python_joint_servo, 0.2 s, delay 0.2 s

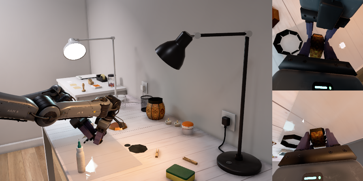R joints 59 -17 14 26 -10 -97 -114, 626 -13 19, -27 28 -92, -73 -69 0, 53. L joints 43 19 -43 85 -60 -39 -118, 602 14 46, 42 -45 -78, -73 -69 0, 45. Torso joints 402. Base. Camera 62 -1134 575, 57 79 -24, 81 -59 -3
right.servo_j([1.025, -0.296, 0.236, 0.453, -0.170, -1.701, -1.987])
right.gripper.move(0.053)
left.servo_j([0.742, 0.338, -0.743, 1.482, -1.053, -0.685, -2.056])
left.gripper.move(0.045)
torso.move(0.402)
base.move(0.000, 0.000, 0.000)

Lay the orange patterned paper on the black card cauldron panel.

right.gripper.move(0.051)
left.gripper.move(0.066)
